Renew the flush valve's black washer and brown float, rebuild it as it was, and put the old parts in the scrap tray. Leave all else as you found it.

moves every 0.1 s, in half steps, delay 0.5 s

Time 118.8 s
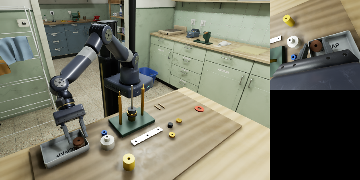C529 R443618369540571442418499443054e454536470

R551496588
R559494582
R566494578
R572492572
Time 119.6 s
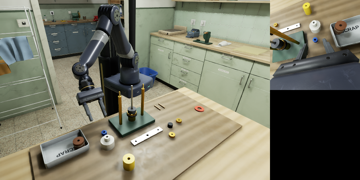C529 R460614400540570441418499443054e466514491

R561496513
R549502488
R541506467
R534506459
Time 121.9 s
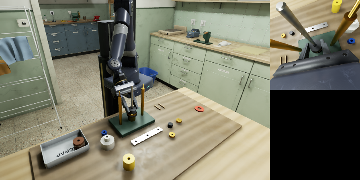C529 R494613408540571442418500443039e481508499

R501406502
R500410500
R500422500
R496436500
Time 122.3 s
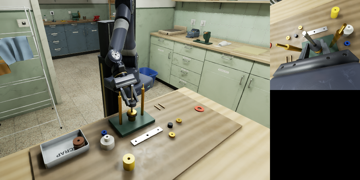C529 R494599408540571442418499443039e483504509

R482456497
R463474491
R448490486
R441500486
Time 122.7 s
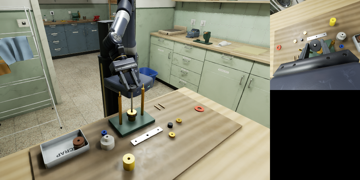C529 R494579408540571442418500442039e485502518

R434520485
R432542486
R436564486
R442580487
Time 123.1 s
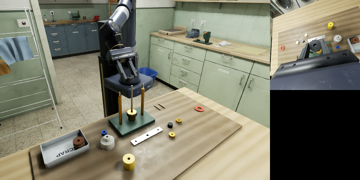C529 R489571407540571442418500442039e484502518

R450592490
R456594491
R461596492
R461598492
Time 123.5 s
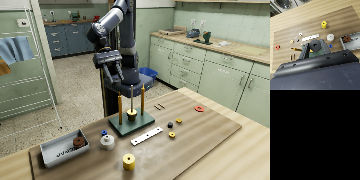C529 R474577404541571442418500442039e478505510

R462596494
R464592493
R471580494
R479566496
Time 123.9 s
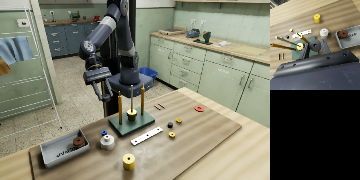C529 R463598401541571442418500442039e470510497

R490546499
R497532502
R501516502
R501508502500500500515
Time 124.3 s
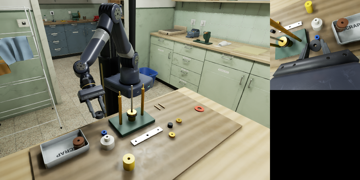C529 R455619399540571442418500443039e461520485

hold
hold
hold
hold
